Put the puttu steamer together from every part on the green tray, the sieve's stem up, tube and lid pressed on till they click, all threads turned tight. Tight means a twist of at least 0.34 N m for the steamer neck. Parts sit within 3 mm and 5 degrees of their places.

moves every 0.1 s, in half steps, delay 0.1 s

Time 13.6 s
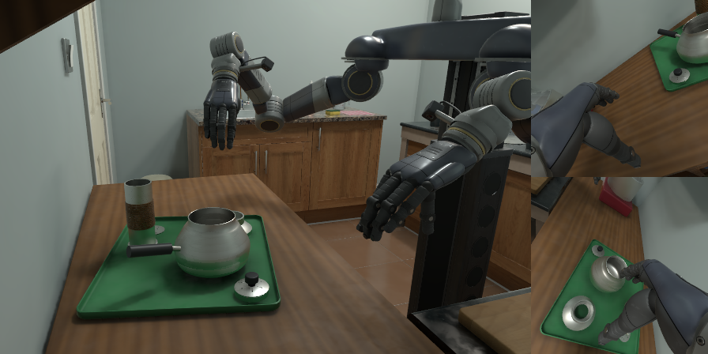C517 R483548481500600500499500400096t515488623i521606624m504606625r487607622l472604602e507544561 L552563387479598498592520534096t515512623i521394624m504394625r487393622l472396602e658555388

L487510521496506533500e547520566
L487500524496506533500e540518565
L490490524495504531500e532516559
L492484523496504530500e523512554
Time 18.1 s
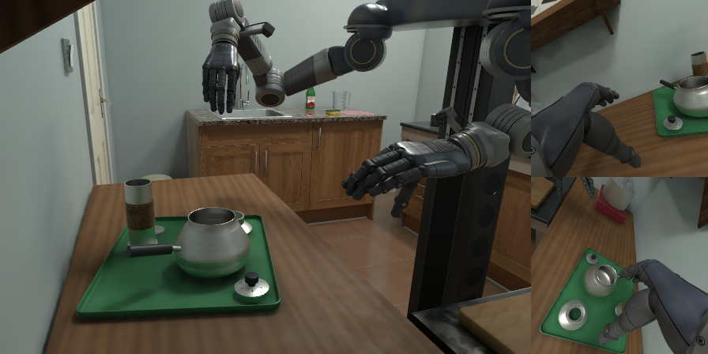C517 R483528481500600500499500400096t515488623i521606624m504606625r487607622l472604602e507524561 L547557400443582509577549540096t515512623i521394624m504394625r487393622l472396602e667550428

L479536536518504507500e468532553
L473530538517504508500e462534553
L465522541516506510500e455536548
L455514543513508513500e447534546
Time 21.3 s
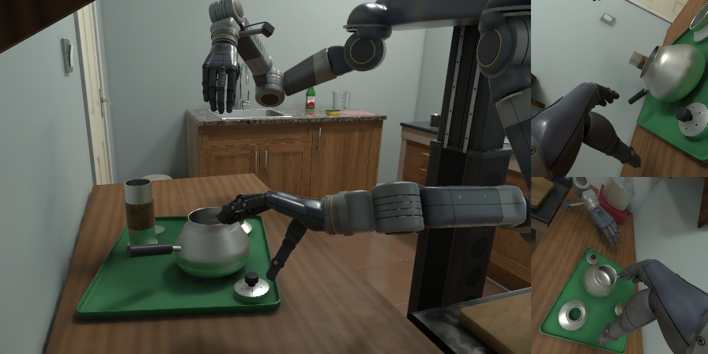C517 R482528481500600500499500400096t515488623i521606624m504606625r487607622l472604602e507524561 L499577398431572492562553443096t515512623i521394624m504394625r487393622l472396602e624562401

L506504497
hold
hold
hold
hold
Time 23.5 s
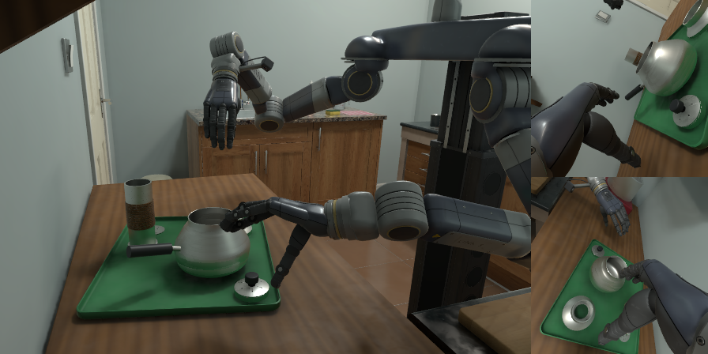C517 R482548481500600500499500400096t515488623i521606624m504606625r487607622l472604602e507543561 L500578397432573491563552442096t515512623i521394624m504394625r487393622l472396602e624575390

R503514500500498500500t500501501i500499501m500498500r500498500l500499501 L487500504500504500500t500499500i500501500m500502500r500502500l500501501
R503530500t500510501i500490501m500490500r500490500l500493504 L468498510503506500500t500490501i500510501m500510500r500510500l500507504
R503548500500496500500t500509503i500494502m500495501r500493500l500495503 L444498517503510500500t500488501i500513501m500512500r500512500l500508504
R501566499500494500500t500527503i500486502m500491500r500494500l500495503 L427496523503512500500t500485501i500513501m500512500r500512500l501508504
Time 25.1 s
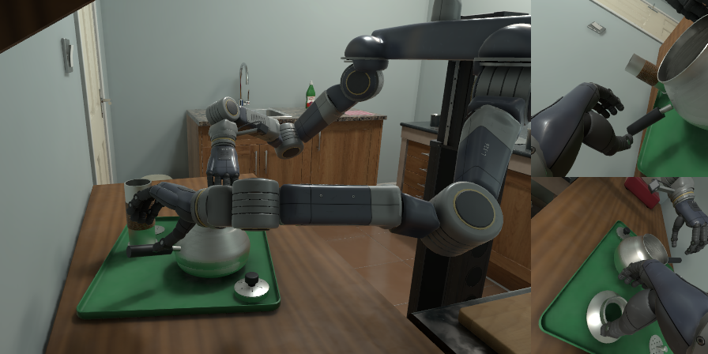C517 R483588480500600500512500401083t515498625i521596625m504596625r488597622l472597606e522565561 L455576411435575513548555431044t515483624i521424625m504423625r488423622l472421610e576558389

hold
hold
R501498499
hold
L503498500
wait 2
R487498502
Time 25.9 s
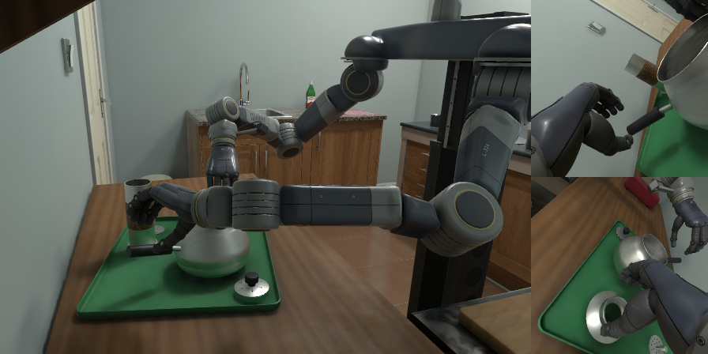C517 R483588480500600500512500401083t515498625i521596625m504596625r488597622l472597606e521565561 L455576411435575513548555432044t515483624i521424625m504423625r488423622l472421610e576558389

R472498506
R469498506
R475498506
R486498503500500500500
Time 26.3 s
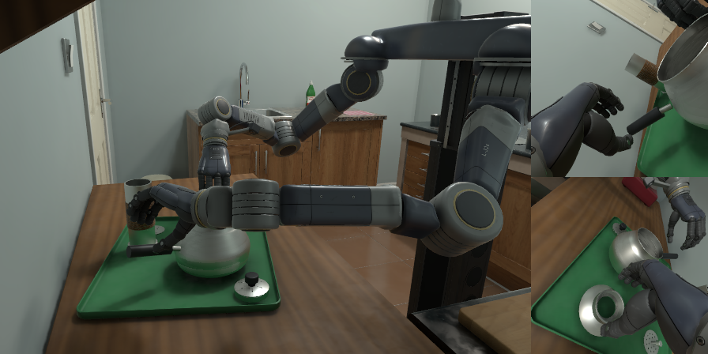C517 R476588481500600500512500401083t515498625i521596625m504596625r488597622l472597606e519562560 L455576411435575513548555432044t515483624i521424625m504423625r488423622l472421610e576558389

hold
hold
hold
R503522500t500504500i500494500m500495500r500495500l501498501
R506542500e511514500
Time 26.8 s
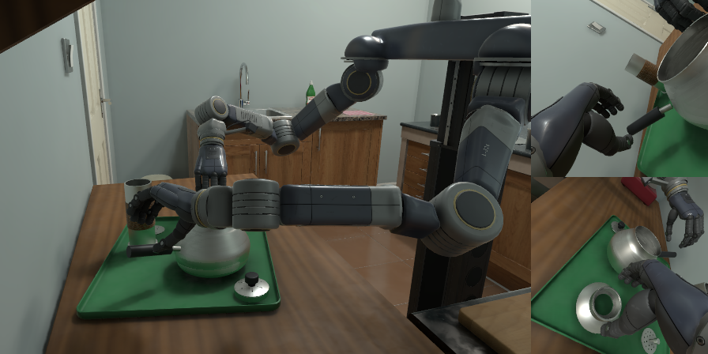C517 R475588481500600500512500401083t515498625i521596625m504596625r488596622l472597606e519563559 L455576411435574513548555432044t515483624i521424625m504423625r488423622l472421610e576558389

R504546501i500494500m500495500r500495500l500497501e513514501
R501536501t500503500i500494500m500495500r500495500l500496502
R503520500t500503500i500494500m500495500r500495500
R503506500t500503500i500494500m500495500r500495500l500492502
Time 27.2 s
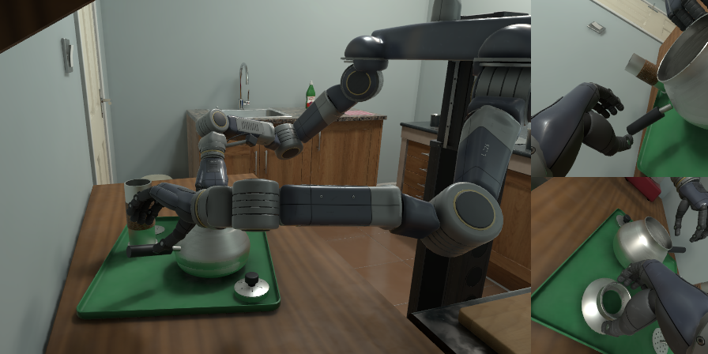C517 R476597481500600500512500401070t515503625i521587625m504589625r488589622l472593608e521566559 L455576411435575513548555432044t515483624i521424625m504423625r488423622l472421610e576559388

Rt500503500i500494500m500495500r500495500
Rt500503500i500499500m500495500r500495500l500494500
Rt500503500m500495500r500495500l500496500
Rt500498500m500495500r500495500l500496500
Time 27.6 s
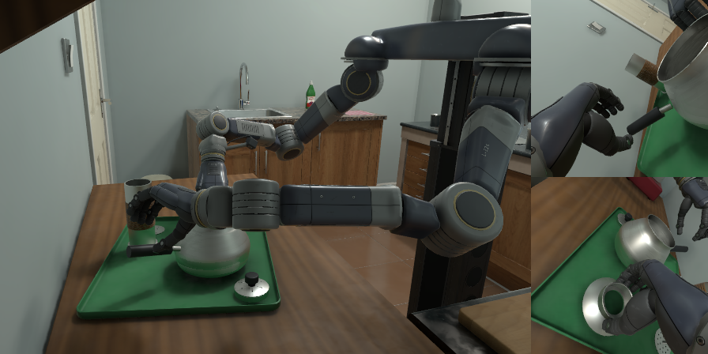C517 R476598481500600500512500401062t515505625i521583625m504583625r488583622l472584609e522566559 L455576411435574513548555432044t515483624i521424625m504423625r488423622l472421610e576559388

Rt500506500i500495500m500499500r500495500l500496500
Rt501521499i500488500m500496499
Rt502535495i500483498m500493498
Rt502537493i499481497m500490498
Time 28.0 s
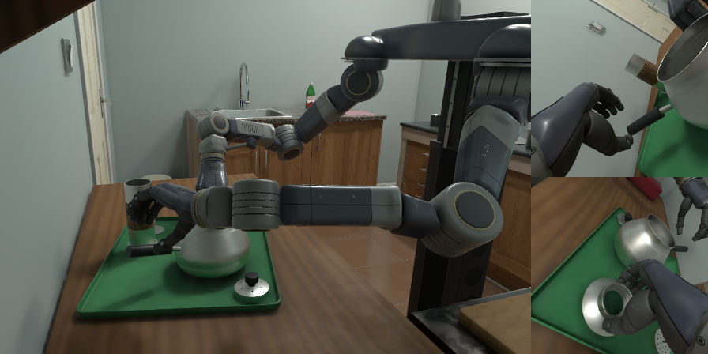C517 R476598481500600500512500401059t515507625i521582625m504582625r488577622l472579609e522566559 L455576411435575513548555432044t515483624i521424625m504423625r488423622l472421610e576559388

R501496499t502536492i499478496m500487497r500498500l500498500 L501500501
R501482499500496500500t502535493 L492512506e486494506
R503462500500492500500 L482526507
R501436499500486500500 L477530506
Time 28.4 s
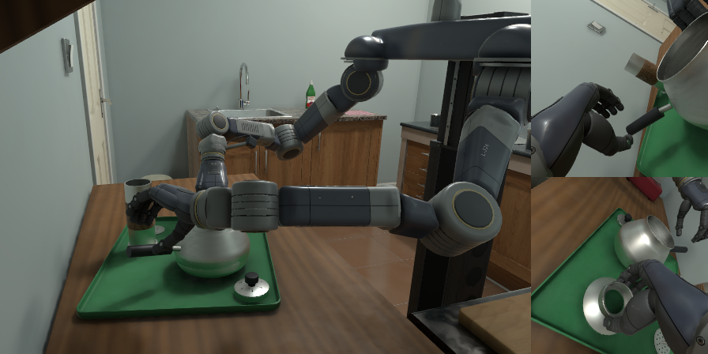C517 R476595481500600500514500401058t515509625i521582625m503582625r488576622l472578609e520564559 L454578412435575514548555432044t515483624i521424625m504423625r488423622l472421610e574558390

R501414493500480500500 L479526507
R503404480500476500500 L480522506
R504404462500474500500e442434465 L484520504
R505412441500474500500e442430448 L493510501500500500500
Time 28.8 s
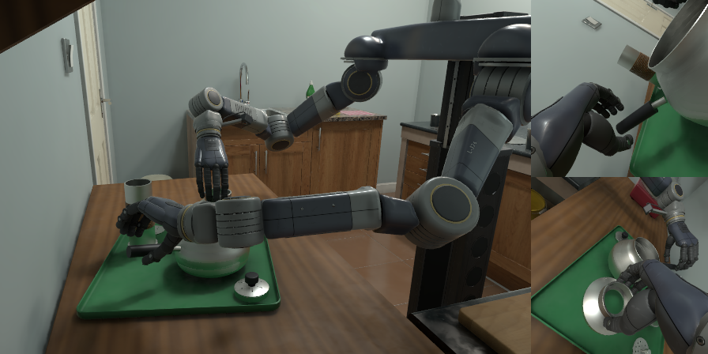C517 R476577478500600500529500404058t515509625i521582625m503582625r488576622l472577609e509552555 L448585413435575514548555432044t515483624i521424625m504423625r488423622l472421610e568558395

R506424425500476500500
R506438414500476500500
R506450405500474500500
R506460402500474500500
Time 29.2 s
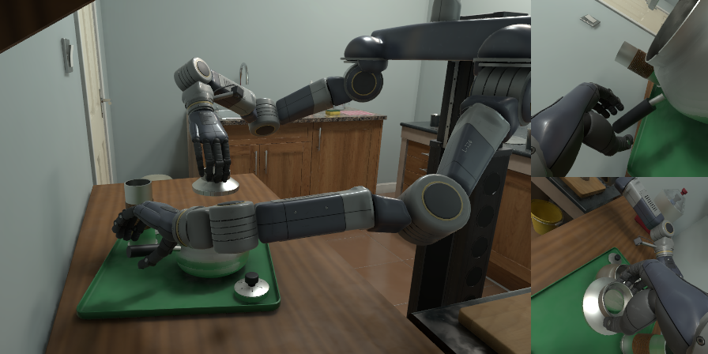C517 R476562461500600500547500412058t515509625i521582625m503582625r488576622l472577609e500539537 L448585413435575514548555432044t515483624i521424625m504423625r488423622l472421610e568557395

R506474402499476501500
R505498418499480501500e498460414
R504516442499484501500
R503524472499490501500 L503498503
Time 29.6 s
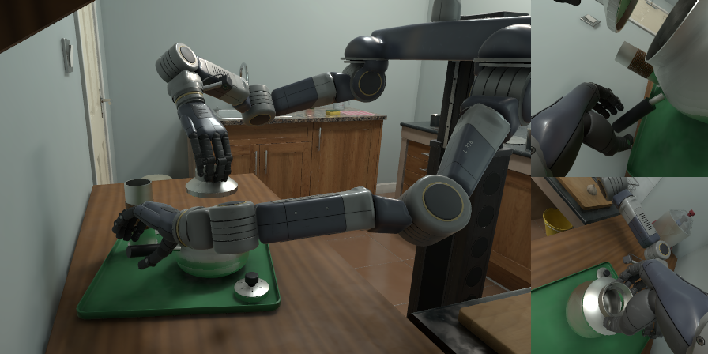C517 R477559441501600500562500421058t515509625i521582625m503582625r488576622l472577609e499531518 L448586413435575514548555432044t515483624i521424625m504423625r488423622l472421610e568557395

R503522491499494501500
R501512501500496500500
hold
hold
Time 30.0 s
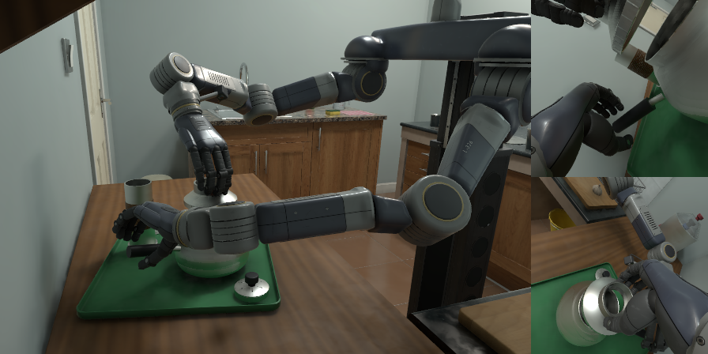C517 R477563439501600500566500424058t515509625i521582625m503582625r488576622l472577609e499532516 L448586413435575514548555432044t515483624i521424625m504423625r488423622l472421610e568558395

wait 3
R503498503
L504496501
hold
hold
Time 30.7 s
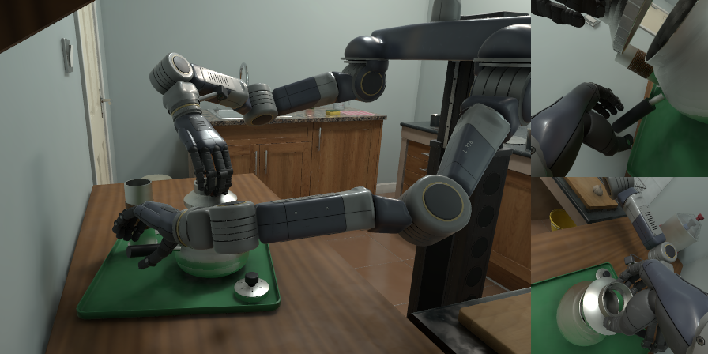C517 R477563439500600500565500424058t515509625i521582625m503582625r488576622l472577609e499532516 L448585413435575514548555432044t515483624i521424625m504423625r488423622l472421610e568558395

hold
R503512503 L501498501
R504524501
R504526501
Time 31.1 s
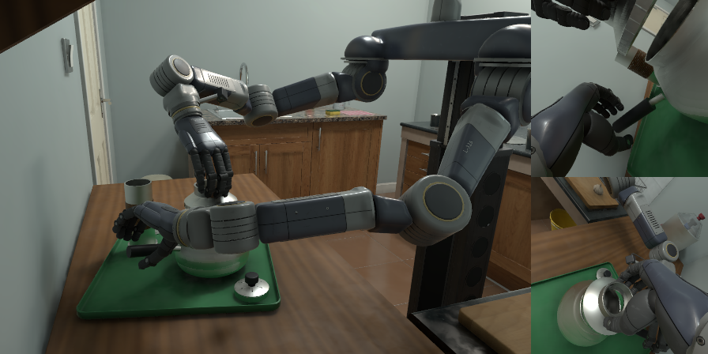C517 R477565439500600500565500424058t515509625i521582625m503582625r488576622l472577609e499533517 L448585413435575514548555432044t515483624i521424625m504423625r488423622l472421610e568557395

R504522501
R503518503
R503514503501500501500 Lt500495500i500504500m500503500r500504500l500502500
R503514503 Li500505500m500504500r500505500l500503500
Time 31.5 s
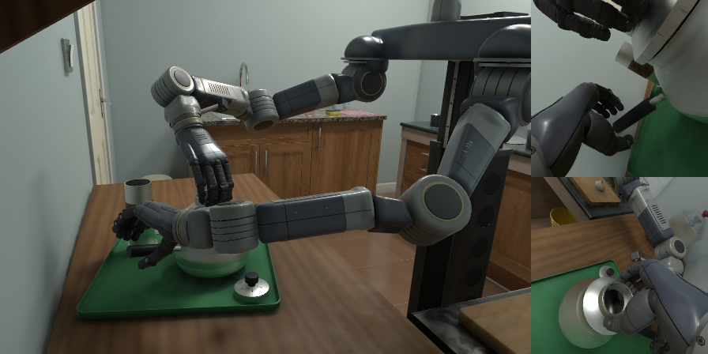C517 R477570439500600500565500424058t515509625i521582625m503582625r488576622l472577609e500536517 L448585413435575514548555432042t515482624i521425625m504424625r488424622l472421610e568557395

R503514500500502500500 Lt500495500m500504500r500505500l500503500
R503506500500514500500 Lt500495500i500505500m500504500r500505500l500503500
R501504501500530500500 Li500504500m500504500r500505500l500504500
R501504501500550500500e500526545 Lt500496500i500505500m500504500r500505500
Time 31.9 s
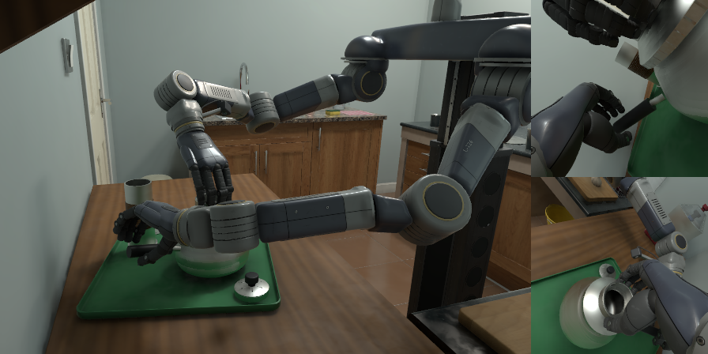C517 R478571439500600500557500418058t514509625i521582625m504582625r488576622l472577609e500539520 L448585413435575514548555432030t515476625i521431625m504430625r488431622l472426610e568557395

R501504501500566500500 Lt500496500i500505500m500504500r500505500l500504500
R501504501500582500500 Lt500495500i500505500m500504500r500505500l500504500
R500504500500594500500 Lt500495500i500505500m500504500r500505500l500505500
R500504500500598500500e507518541 Lt500500499i500505500m500504500r500505500l500505500
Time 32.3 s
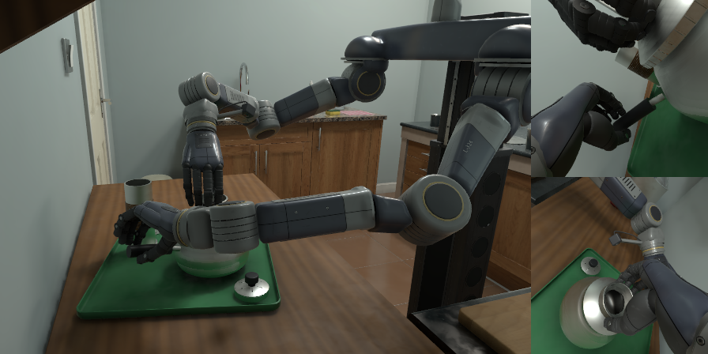C517 R478571438500600500502500400058t514509625i521582625m504582625r488576622l472577609e502545532 L448585413435575514548555432021t515472625i521437625m504435625r488437622l472431610e568557395

R501502501499596499500 Lt500501500i500500499m500504501r500505500l500506500
R501502501499598499500 Li500499500m500504501r500505500l500506500
R500502500500600500500t504536493m501487498r500495499 Lt501495499i500503499m500500499r500503500l500507500
R501502501500600500500e498494453 Lt502482495i500511498m500504498
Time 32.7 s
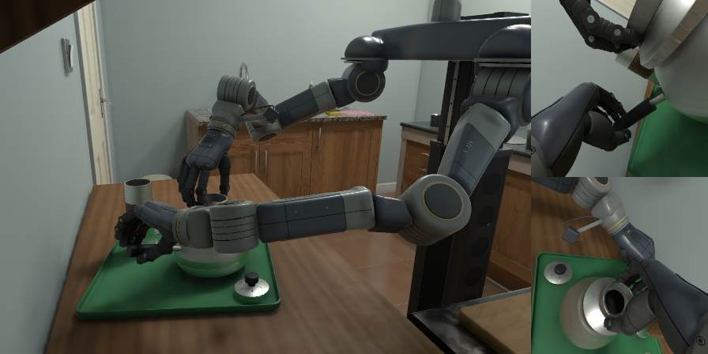C517 R477571438501600499435500424058t514509625i521582625m504582625r488575622l472577609e502547532 L448585413435575514548555432020t515473625i521437625m504437626r488443622l472439610e568557395

R501502501500602500500 Lt503470488i499517494m500507496
R501500501500602500500 Lt504467486i499519493m500510496
R501500501500600500500e508484412 Li499519492
R501500501500600500500 Lt504468486i499520492m501511496r500501500
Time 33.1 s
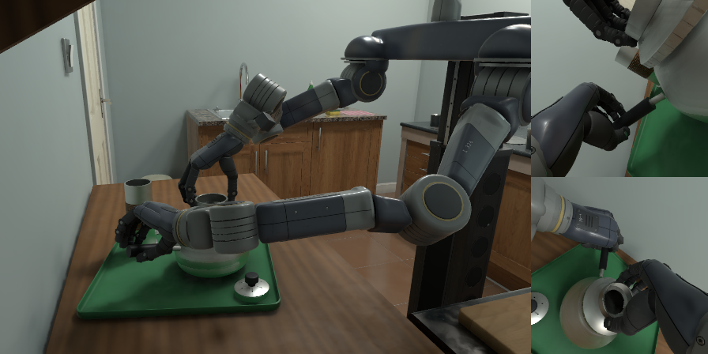C517 R477571438500600498402500480058t514509625i522582625m504582625r487574621l472577609e502545522 L448585413435575514548555432016t515469624i522439626m504437625r488443622l472441610e568557395

R501498501500600500500
R503498503501590501500e523476416
R504500501501576501500e508446438
R503498503500558500500e495426459
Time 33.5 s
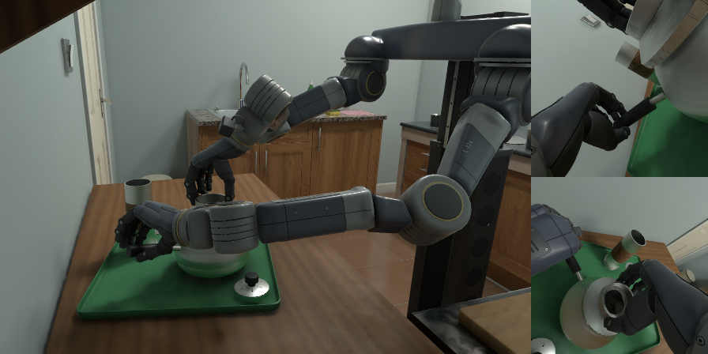C517 R477571438499600499415499552058t514509625i522582625m504582625r487574621l472577609e506538501 L448585413435575514548555432016t515469624i523439626m505437625r488444622l472441610e568557395

R500498503500542500500t504530495i498482497m501490498r500498500e497436472
R501498501500526500500t501511500i499493500m500496500r500499500
Rt500499500i500501500m500501500r500501500l500501500e503486491
R504498501500496500500t500498500i501502500m500502500r500502500l500502500
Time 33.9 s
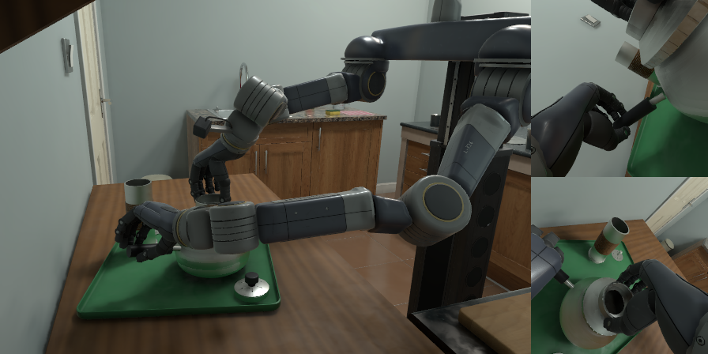C517 R477571438499600499428500569060t514507625i521583625m504583626r487575622l472578609e506529497 L448585413435575514548555432016t515469624i523439626m505437625r488444622l472441610e568557395

R504498501501482499500t500498500i500503500m500503500r500504500l500504500
R504498501501472499500t500497500i500503500m500504500r500504500l500505500
R503498503501466499500t500491500i500511500m500511500r500518500l500516498
R503498503500452500500t500493500i500511500m500509500e481498543
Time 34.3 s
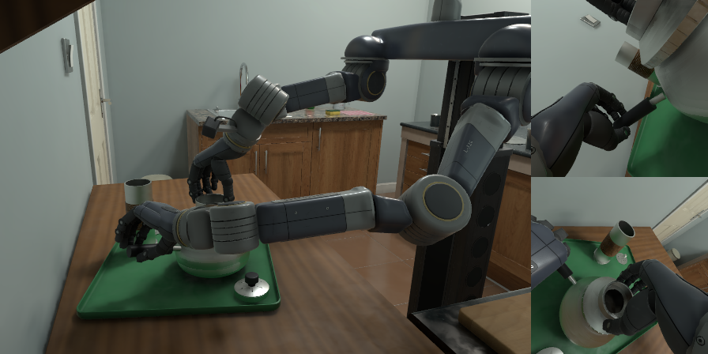C517 R477571438500600500416500554072t515502625i521589626m504589626r487583622l472587609e504529501 L448585413435575514548555432016t515469624i523439626m505437625r488444622l472441610e568557395

R501498504500436500500i500506500m500505500
R501498504500418500500t501500500 Li497521491
R501500504500404500500t500501500i500498500l500502499e475500594
R501500504500398500500t500501500
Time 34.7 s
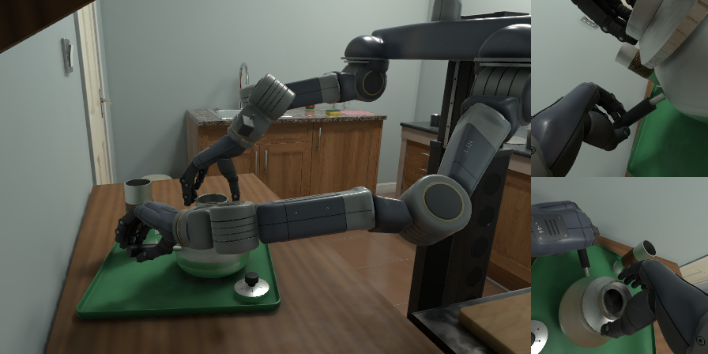C517 R477571438500600500400500507081t515498625i521595626m504594626r487594622l473594608e500529512 L448585413435575514548555432016t515469624i521439625m505437625r488444622l472441610e568557395

R503498503500398500500
R501498501499400499500e498512585
R501498501499402499500
R500498503500406500500e502498552
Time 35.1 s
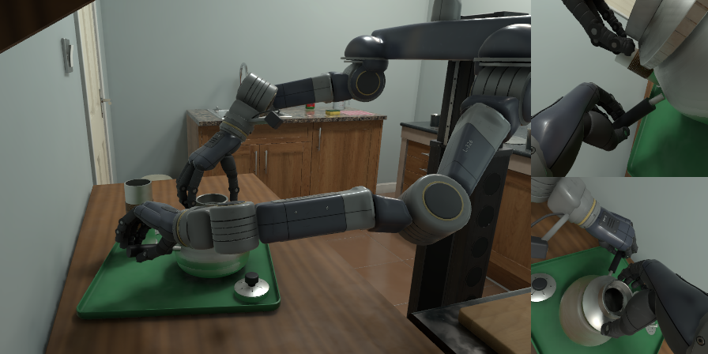C517 R478571439500600501430500429080t515499625i521594626m504594626r487594622l473593608e497531536 L448585413435575514548555431016t514469624i520439625m505437625r488444622l472441610e568557395

R499498501500412500500
R499496501499414499500
R500498500499414499500
R501498501499414501500e500510469
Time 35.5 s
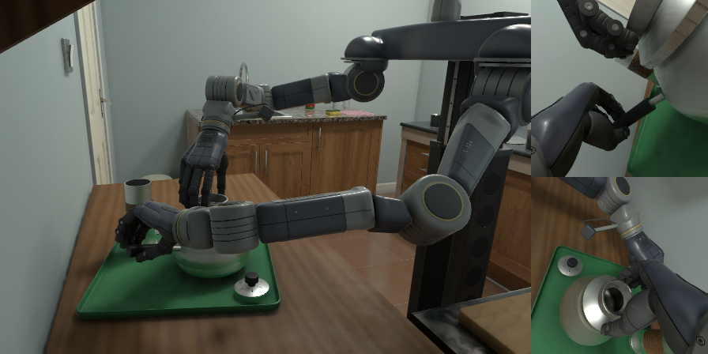C517 R477571439500600501489501401080t515499625i521594626m504594626r487594622l473593608e498533539 L448585413435575514548555431016t514469624i520439625m505437625r488444622l472441610e568557395

R501498501499408501500
R501498501500404500500t500502500i500497500m500497500r500497500l500496501
R503500500500412500500t500504500i500496500m500496500r500495500l500494501
R501498499500424500500i500495500m500495500r500495500l499495501
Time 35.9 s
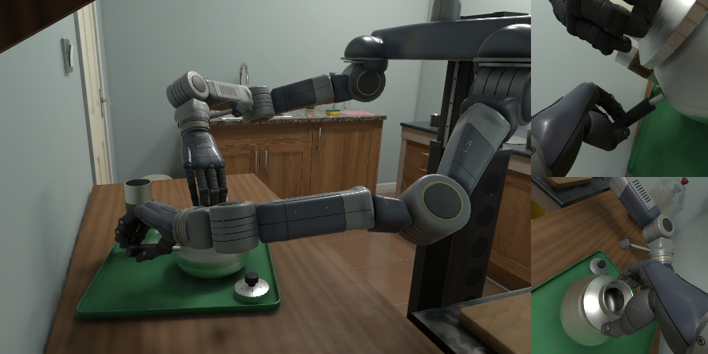C517 R477571439500600500547500412077t515500625i521592626m504593626r487593622l473589609e498533529 L448585413435575514548555431016t514469624i520439625m505437625r488444622l472441610e568557395

R503498500500440500500t500504500i500495500m500495500r500495500l499499499
R503498500499458501500t500503500i500495500m500495500r500495500l499502499
R500498503500478503500t500503500i500495500m500495500r500495500l499503498
R501498504501492501500t500503500i500495500m500495500r500495500l499503498
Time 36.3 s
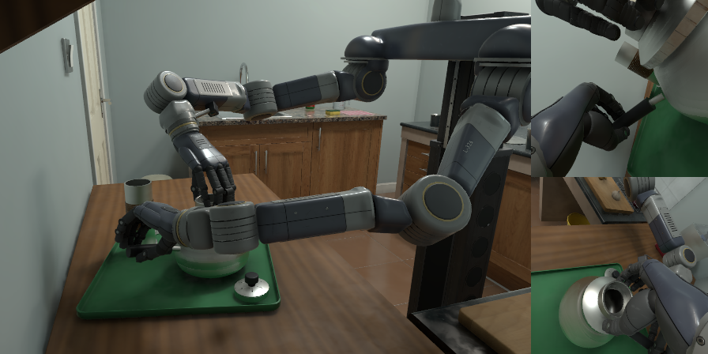C517 R477571438500600500579500438065t515505625i521586625m504586626r487585622l473583611e499528513 L448585413435575514548555431016t514469624i520439625m505437625r488444622l472441610e568557395

Rt500504500i499500500m500495500r500495500l499503498
Rt500504500i500501500m500498500r500495500l499508498
Rt500499500i500500499
Rt501511500i500493500m500496499
